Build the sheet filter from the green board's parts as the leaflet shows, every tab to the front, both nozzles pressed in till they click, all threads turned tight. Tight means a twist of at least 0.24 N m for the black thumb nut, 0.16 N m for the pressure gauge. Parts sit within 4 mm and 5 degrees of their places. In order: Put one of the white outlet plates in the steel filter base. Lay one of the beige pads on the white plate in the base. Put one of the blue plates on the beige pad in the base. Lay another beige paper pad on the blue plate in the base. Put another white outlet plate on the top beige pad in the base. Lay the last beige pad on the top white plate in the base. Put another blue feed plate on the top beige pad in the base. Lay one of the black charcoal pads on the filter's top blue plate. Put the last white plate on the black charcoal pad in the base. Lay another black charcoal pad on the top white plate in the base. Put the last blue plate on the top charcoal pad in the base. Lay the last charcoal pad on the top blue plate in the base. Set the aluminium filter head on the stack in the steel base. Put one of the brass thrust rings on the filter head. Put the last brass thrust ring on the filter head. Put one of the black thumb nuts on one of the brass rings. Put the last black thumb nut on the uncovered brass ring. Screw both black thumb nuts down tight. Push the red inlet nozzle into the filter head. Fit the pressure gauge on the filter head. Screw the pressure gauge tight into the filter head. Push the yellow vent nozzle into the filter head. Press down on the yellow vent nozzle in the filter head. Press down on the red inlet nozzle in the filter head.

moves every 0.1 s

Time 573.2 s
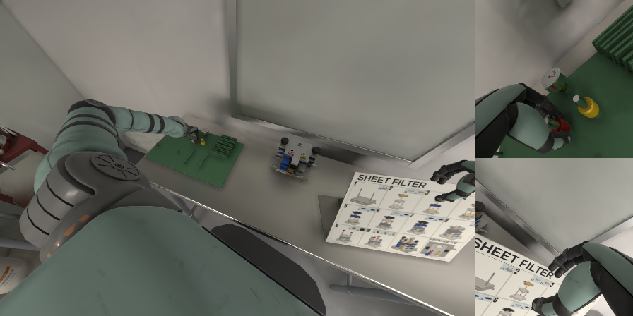C552 R618584293500600500553500585043t512512604i518567605m503567606e628524204 L444659400500600500477500403015t513477604i518449605m503449605e410565330 E533554

Lt500494499i499504499
Lt500493498i499505498m500503499
Lt500491498i499506498
Lt501490498i500507498m500504499
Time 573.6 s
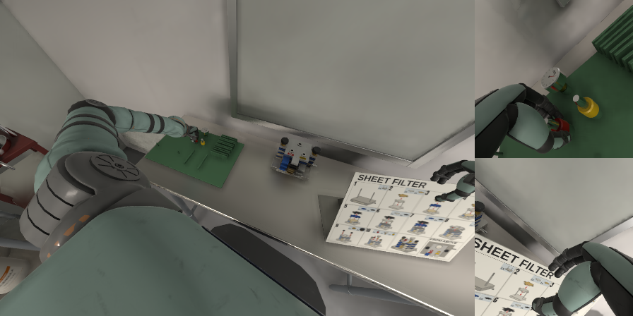C552 R618584293500600500553500585043t512512604i518567605m503567606e628524204 L444659400500600500477500403015t513477604i518449605m503450605e410565330 E533554

hold
L500497499t501490497
L500493499t501489497m501504499
L500487499i499507498
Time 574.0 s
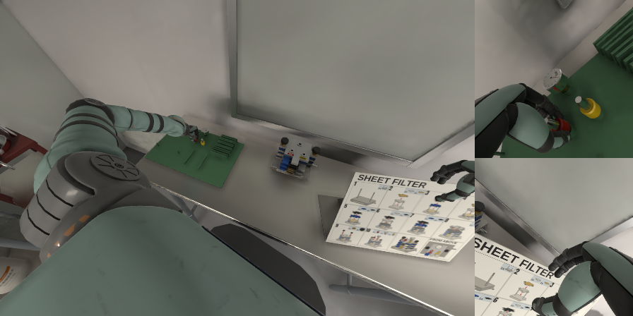C552 R618584293500600500553500585043t512512604i518567605m503567606e628524204 L443657400500600500477500403014t513476604i518449605m503450605e409565330 E533554

L501475498m501505498
L502464498500500499500
L508457498t501488497i499508497
L517454497498500498500t501487496i500509497
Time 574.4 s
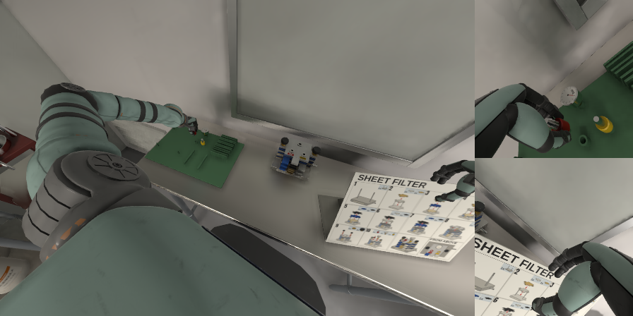C552 R618584293500600500553500585043t512512604i518567605m503567606e628524204 L446641400501600500477500403014t513476604i517449605m504450605e406555329 E533554

L529460496497500496500
L539469495497501496500e507486507
L546476495496501496500
L549481494496502495500
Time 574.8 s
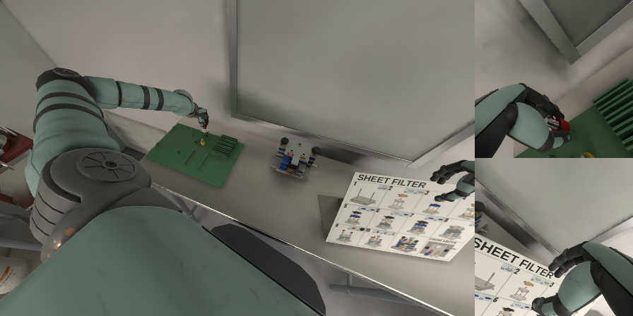C552 R618584293500600500553500585043t512512604i518567605m503567606e628524204 L464629398507600495476497403014t513476604i519450605m504450605e409548332 E533554

L549485492496502496500
L549488490496502496500
L549489490497503496500
L549489489498503497500
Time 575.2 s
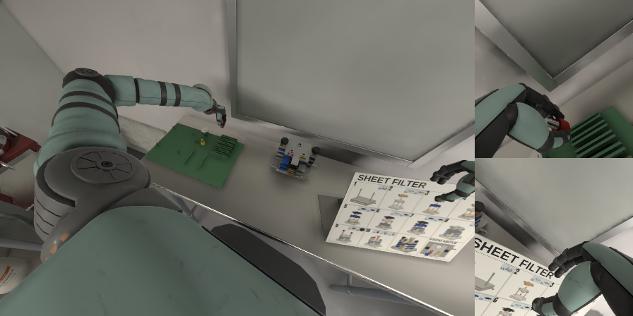C552 R618584293500600500553500585043t512512604i518567605m503567606e628524203 L486625394512599489472493404014t513476604i519450605m504450605e416550337 E533554

L549490487498503498500
L549491486498504498500
L549491486498504499500e530505513
L548491485498504499500e533503513
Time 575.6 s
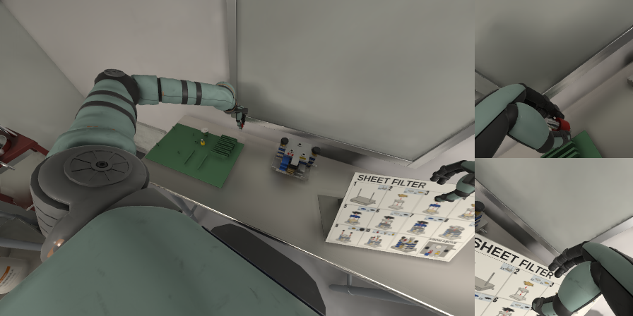C552 R618584293500600500553500585043t512512604i518567605m503567606e628524203 L508621389513598485467490406014t513476604i519450605m504450605e427554343 E533554

L548491483499504499500
L547491481500504500500
L546491480501505501500
L546492479502505501500
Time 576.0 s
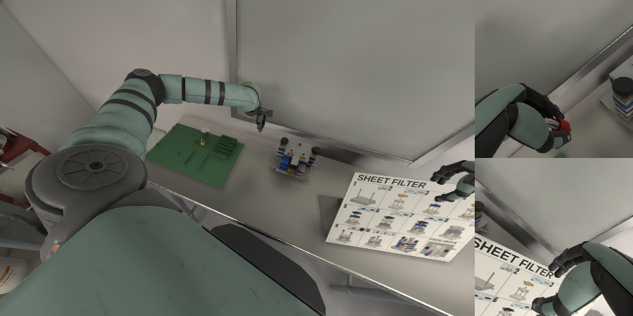C552 R618584293500600500553500585043t512512604i518567605m503567606e628524203 L528618381511598485461490409014t513476604i519450605m504450605e442555347 E533554

L546493477502505502500
L545494475503506502500
L545496473505506503500
L544500473507506504500
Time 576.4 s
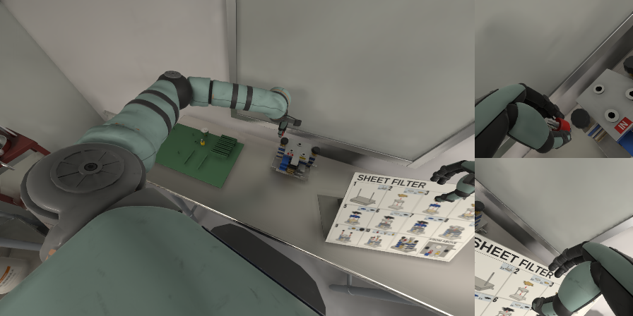C552 R618584293500600500553500585043t512512604i518567605m503567606e628524203 L549617370505599490453493412014t513476604i519450605m504450605e459557348 E533554

L540509473509506504500e545506494
L534516475509505503500
L521517483506503502500
L508515493503501501500
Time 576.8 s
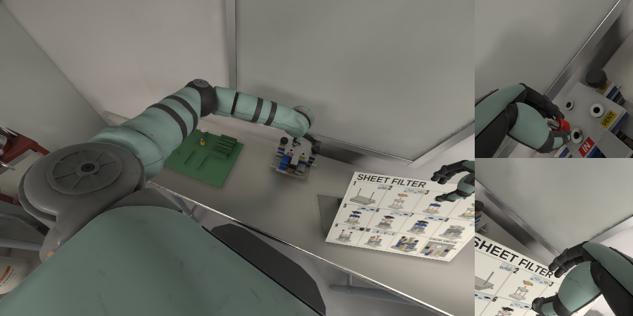C552 R618584293500600500553500585043t512512604i518567605m503567606e627523204 L561624362500600500448500415014t513476604i519450605m504450605e475560345 E533554

L500509498
hold
hold
hold
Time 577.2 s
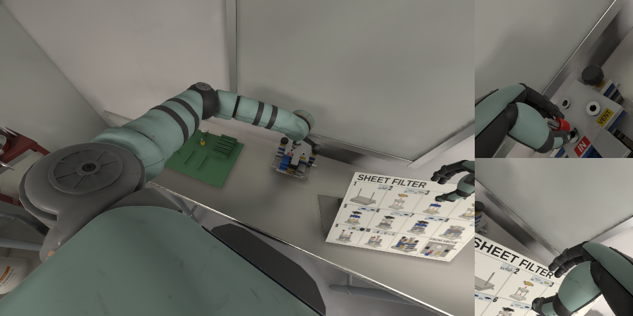C552 R618584293500600500553500585043t512512604i518567605m503567606e628523203 L562625362500600500448500414014t513476604i519450605m504450605e476562344 E533554

hold
hold
hold
L498499501
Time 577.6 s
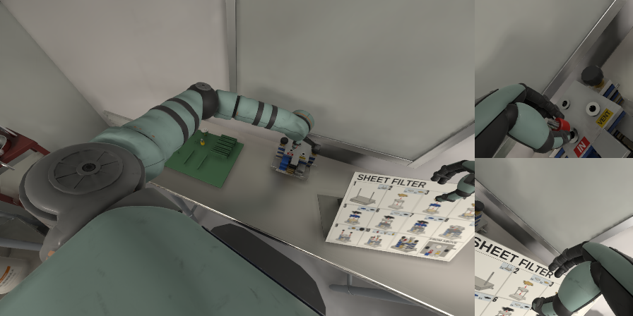C552 R618584293500600500553500585043t512512604i518567605m503567606e627524203 L561625362500600500448500415014t513476604i519450605m504450605e476562344 E533554

Lm500506497
hold
hold
hold
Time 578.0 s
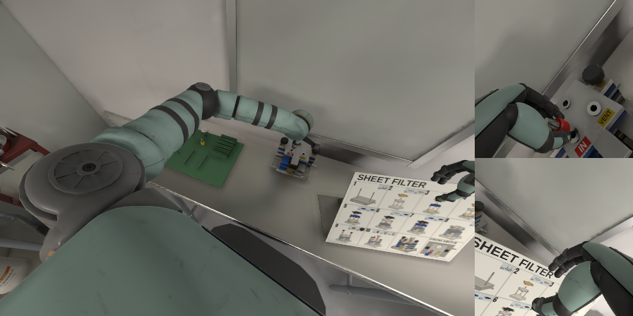C552 R618584293500600500553500585043t512512604i518567605m503567606e628524203 L561626362500600500448500415014t513476604i519450605m504450605e476562344 E533554

L498500499
L497502499
L497504500
L497506500
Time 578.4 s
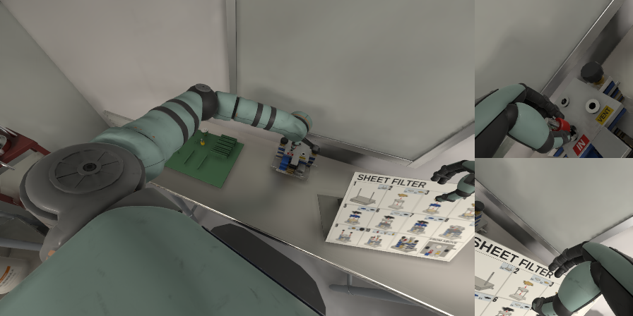C552 R618584293500600500553500585043t512512604i518567605m503567606e627524203 L561627363500600500448500415014t513476604i519450605m504450605e476563344 E533554

L497506500
L498504500
L499502499
L499501499
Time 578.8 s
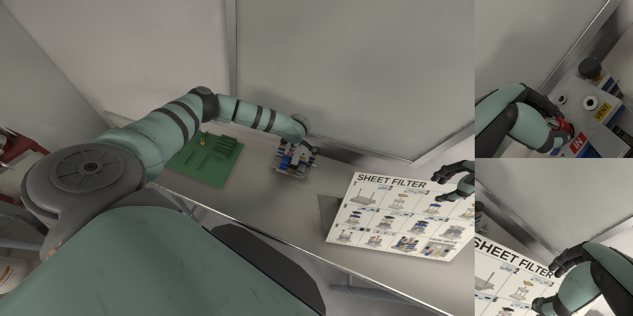C552 R618584293500600500553500585043t512512604i518567605m503567606e628524203 L561629363500600500448500415014t513476604i519450605m504451605e476565344 E533554

Lt501488497i499507497m500505498
Lt502487496i498508497
hold
hold
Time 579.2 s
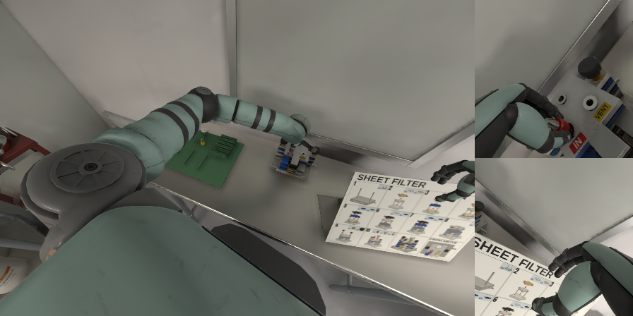C552 R618584293500600500553500585043t512512604i518567605m503567606e628524203 L561630363500600500448500415014t513476604i517449605m503451605e476565344 E533554

L498500499t501483494i500511496m501506497
L498502499t501482494
L498503499
L499505499i499512496
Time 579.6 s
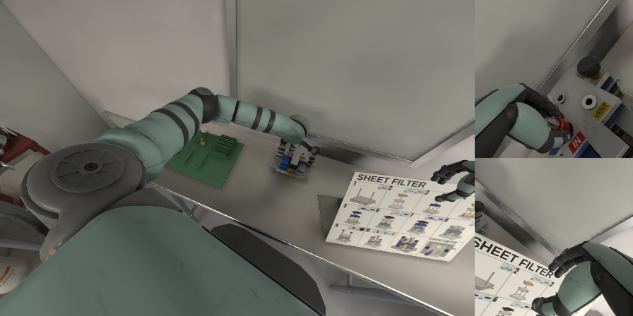C552 R618584293500600500553500585043t512512604i518567605m503567606e628524204 L561630363500600500448501415013t513476604i518450605m504450604e476565344 E533554

L499506499
L498507500
L498508500
L498509499
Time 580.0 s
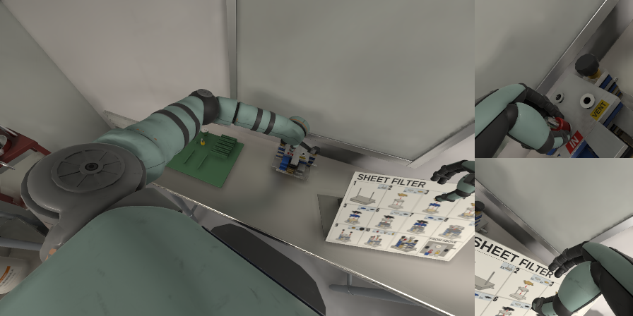C552 R618584293500600500553500585043t512512604i518567605m503567606e628524204 L561632363500600501448501414013t513476604i518450605m504450604e477566344 E533554

L498509499
hold
hold
L499505499
L499504499
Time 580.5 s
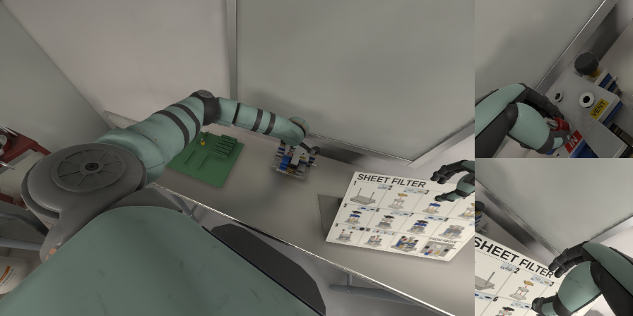C552 R618584293500600500553500585043t512512604i518567605m503567606e628524204 L561632363500600501448501414013t513476604i518450605m504450604e477567344 E533554

L499501499
L498499499
L499498499
L499498499
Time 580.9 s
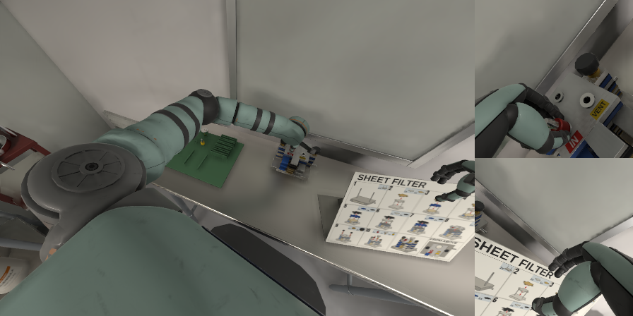C552 R618584293500600500553500585043t512512604i518567605m503567606e628524203 L561632363500600500448500415013t513476604i518450605m504450604e476566343 E533554

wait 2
L499499499t501491498i499506498m500504499
L499500499t500501500i500501500m500501500
Li500499500m500499500
Lt500501500i500498500m500498500
Lt500502500i500498500m500497500
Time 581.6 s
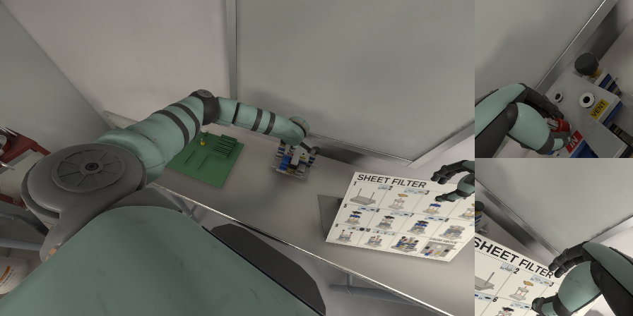C552 R618584293500600500553500585043t512512604i518567605m503567606e628524203 L561632363500600500448500415018t513478604i518448606m504448605e476566343 E533554

Lt500503500i500497500m500497500
Lt500507500i500491500m500491500
Lt500504500
Lt500502500i500494500m500494500
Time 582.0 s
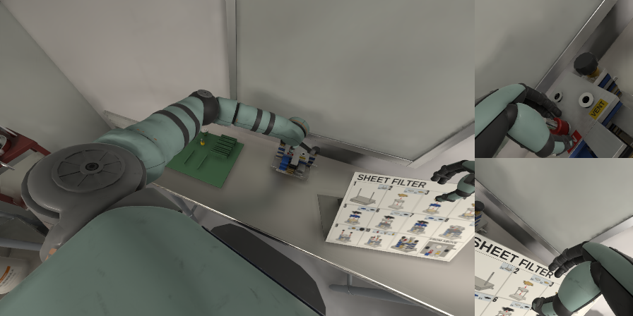C552 R618584293500600500553500585043t512512604i518567605m503567606e627523203 L561632363500600500448500415031t512483604i518440606m504440605e476566343 E533554

L498498500
L498493500
L499486499
L499475499
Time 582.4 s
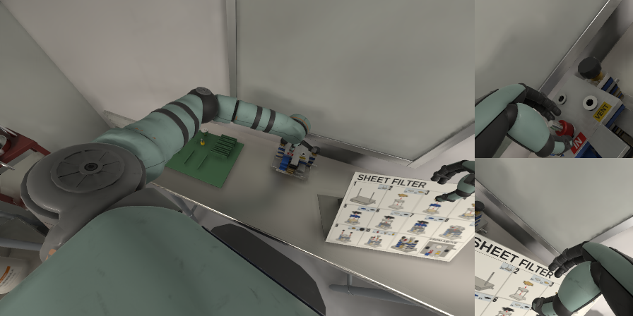C552 R618584293500600500553500585043t512512604i518567605m503567606e628523203 L561628362500600500448500414031t512483604i518439606m504439605e476565344 E533554

L495468501t500503500i500497499m500497500e495479506
L480475509500499500500t500508500i500492499m500491500
L463488517499498501500t500512500i500488500m500488500
L454498521499497500500
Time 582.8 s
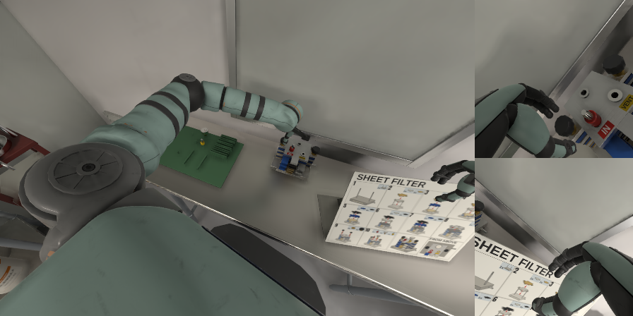C552 R618584293500600500553500585043t512512604i518567605m503567606e627524204 L550620368500600500450500413049t512491604i518430605m504429605e467558347 E533554

L451503523500497500500
L451506523500497500500
L453507522500497500500
L454507522500497501500e465496497
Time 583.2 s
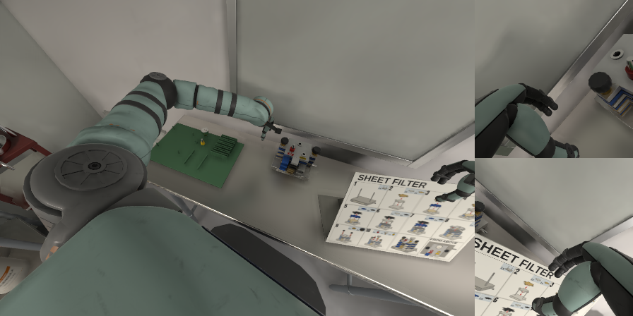C552 R618584293500600500553500585043t512512604i518567605m503567606e628524203 L529623378501600500454500411056t512495604i518427605m504427605e449558347 E533554

L454507522500497501500e468494496
L454508522500497500500e470494495
L453509521500497500500
L453508522500497500500
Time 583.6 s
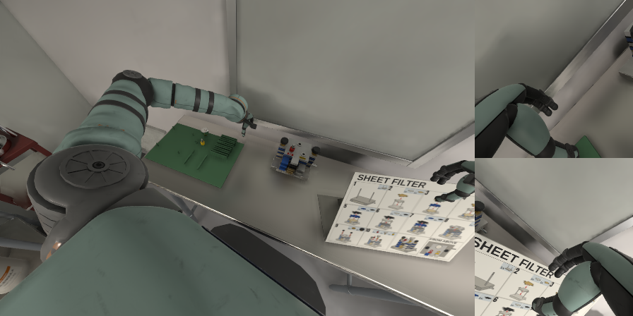C552 R618584293500600500553500585043t512512604i518567605m503567606e628524203 L509628388500600500458500409056t512495604i518427605m504427605e435555345 E533554

L453509522500497500500
L453510522500497500500
L454510521500497500500
L454510521500497500500
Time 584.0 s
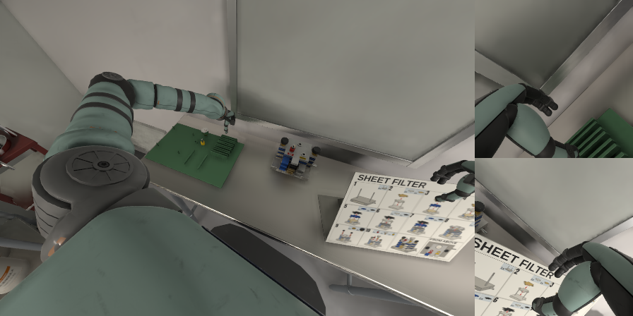C552 R618584293500600500553500585043t512512604i518567605m503567606e628524203 L489633398500600500462500408056t512495604i518427605m504427605e424554341 E533554

L455510521500497500500
L455511522501497500500
L455512522501497500500
L455513521500497500500e498502499
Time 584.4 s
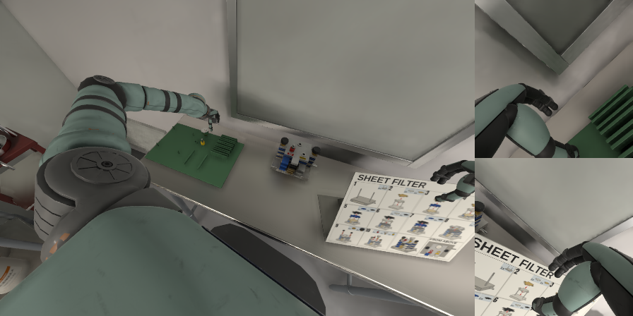C552 R618584293500600500553500585043t512512604i518567605m503567606e628524203 L469639408501600500466500406056t512495604i518427605m504427605e419555339 E533554

L457513520500497500500e501503500
L469510514501498501500e503504501
L482507508501499501500e503507501
L492503503e502504500
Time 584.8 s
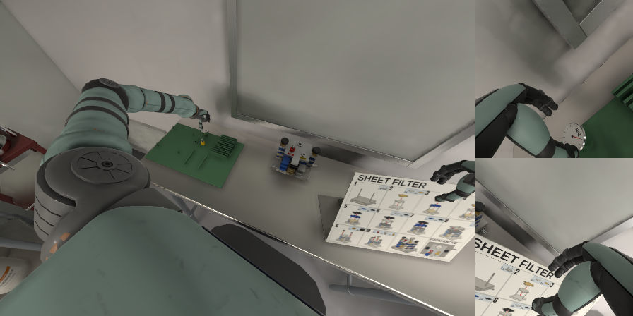C552 R618584293500600500553500585043t512512604i518567605m503567606e628524203 L457643413500600500468500405056t512495604i518427605m504427605e420557339 E533554

L498500500
hold
hold
hold
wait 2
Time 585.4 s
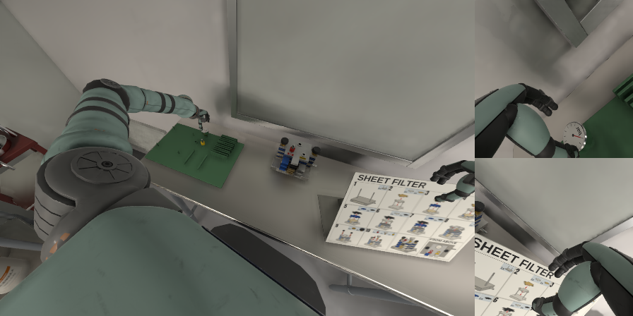C552 R618584293500600500553500585043t512512604i518567605m503567606e628524203 L457644414500600500468500405056t512495604i518427605m504427605e420557339 E533554

L501498498
hold
hold
hold
L499503498500499500500
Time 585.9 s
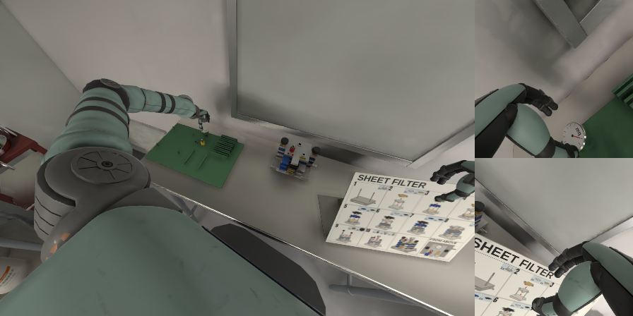C552 R618584293500600500553500585043t512512604i518567605m503567606e628524203 L457644413500600500468500405056t512495604i518427605m504427605e420557339 E533554

L497508497
L497512497
L498514498
L499513498
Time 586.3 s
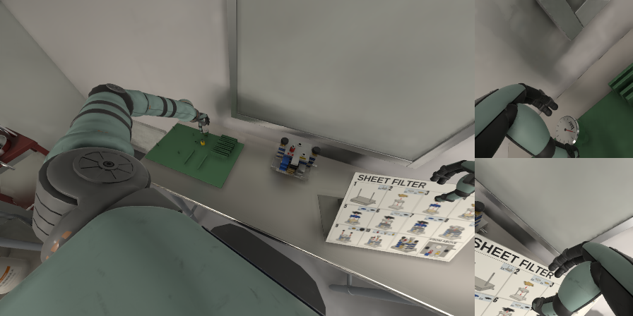C552 R618584293500600500553500585043t512512604i518567605m503567606e628524203 L456649413500600500469500405056t512495604i518427605m504427605e421561339 E533554

L499512498
L500508499
L500504499
hold
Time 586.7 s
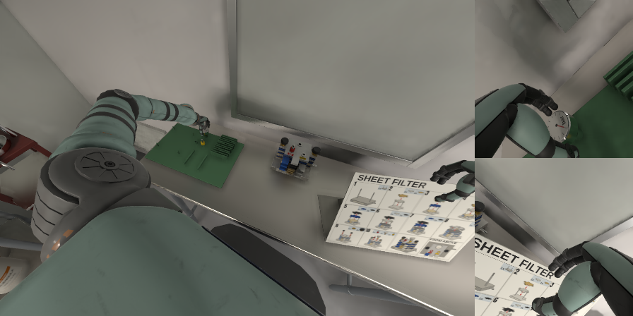C552 R618584293500600500553500585043t512512604i518567605m503567606e628524203 L456654413500600500469500405056t512495604i518427605m504427605e423564339 E533554

L500499499
hold
Lt500494500i500505500m500505500
hold
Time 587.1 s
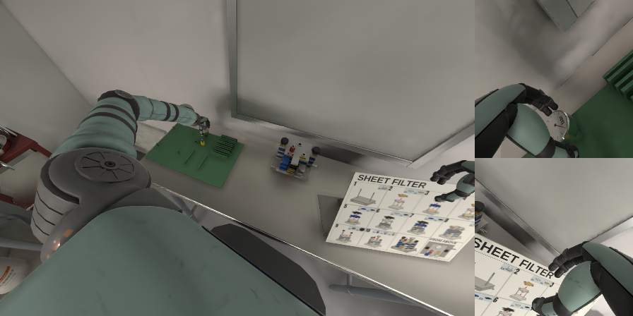C552 R618584293500600500553500585043t512512604i518567605m503567606e628524203 L456654413500600500469500405054t512494604i518427605m504427605e423564339 E533554

Lt500494500i500505500m500505500
Lt500495500i500505500m500505500
Lt500496500i500505500m500505500
Lt500496500i500505500m500505500
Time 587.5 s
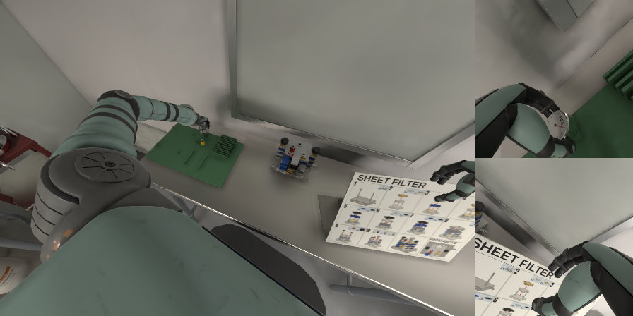C552 R618584293500600500553500585043t512512604i518567605m503567606e628524203 L456654413500600500469500405042t513488604i518433605m504433605e423564339 E533554

Lt500496500i500505500m500505500
Lt500501500i500505500m500505500
Lt500498500i500502500m499500500
Lt501492499i499504499m500501499
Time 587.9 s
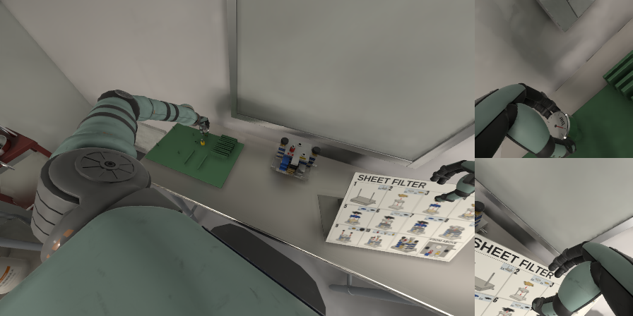C552 R618584293500600500553500585043t512512604i518567605m503567606e628524203 L456654413500600500469500405038t512488604i518438606m503437605e423564339 E533554

Lt501485498i499506499m500502499
Lt501485497i499507498m500503499
Lt500490499i500506499
hold
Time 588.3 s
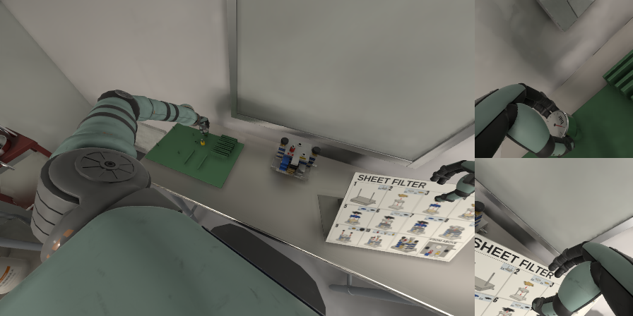C552 R618584293500600500553500585043t512512604i518567605m503567606e628524203 L456654413500600500469500405036t513486604i518437605m503436605e423564339 E533554

Li500507499m500504499
hold
hold
L500493498
L500485498
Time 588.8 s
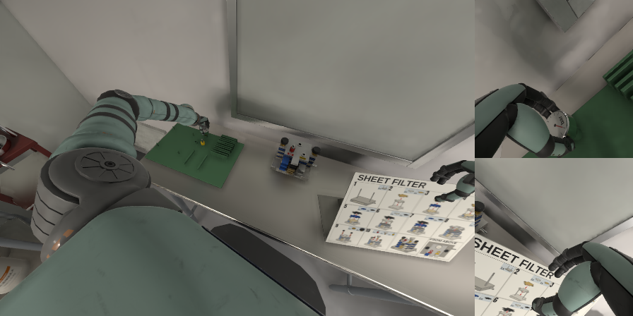C552 R618584293500600500553500585043t512512604i518567605m503567606e628524203 L456653413500600500469500405036t512486604i518438605m503437605e423563339 E533554

L500473498
L501462498
L507453496500499499500t500488498i500507499
L514449493500498499500t501487498i500508499
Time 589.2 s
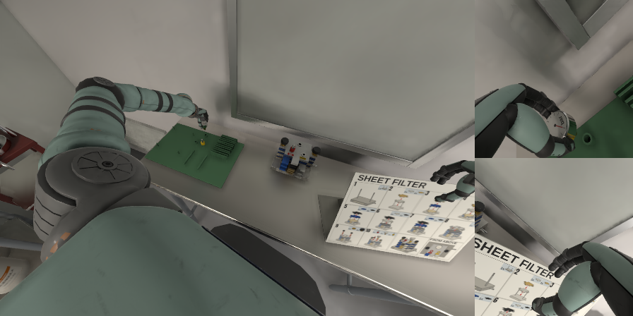C552 R618584293500600500553500585043t512512604i518567605m503567606e628524203 L457638412500600501470501405036t512486604i518438605m503437605e417554337 E533554

L523452490499497500500t501486497i500509498m501505499
L532457488499496500500
L538464485500496500500
L542469484500496500500e511489506
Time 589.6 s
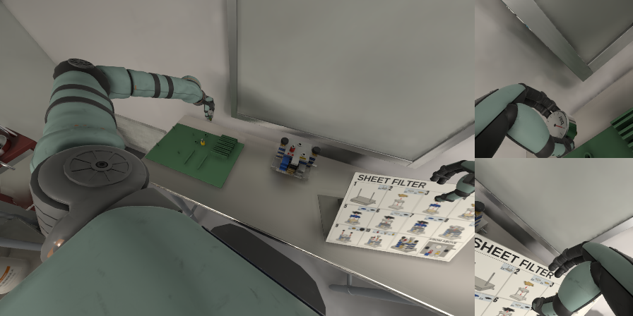C552 R618584293500600500553500585043t512512604i518567605m503567606e628524204 L470620408500600501475501403036t512486604i518438605m504437605e416545337 E533554

L545474483499495500500e518492510
L547477482499494500500e523494512
L548481482500494500500
L548484482500495500500
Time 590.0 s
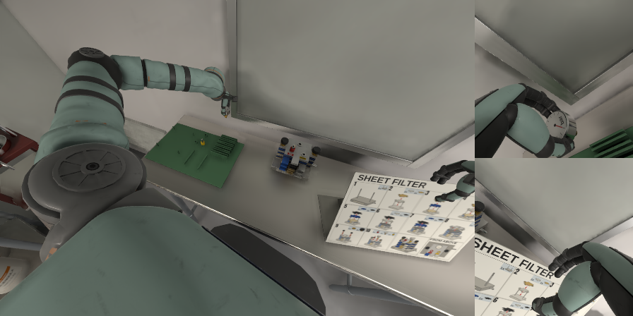C552 R618584293500600500553500585043t512512604i518567605m503567606e628524203 L487611402500600500483500401036t512486604i518438605m504437605e425542342 E533554

L549487481500495500500
L549489481500494500500
L549491481500494500500
L549493481500494500500
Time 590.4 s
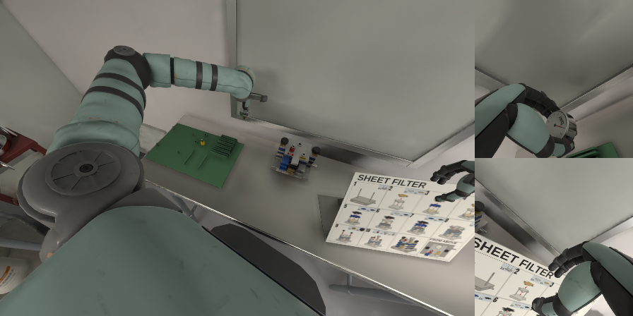C552 R618584293500600500553500585043t512512604i518567605m503567606e628524203 L512606393500600500493500400036t512486604i518438605m504437605e440543347 E533554

L550495481500494500500
L550497481500494500500e550501503
L549499481500494500500e551500499
L548501481501494500500
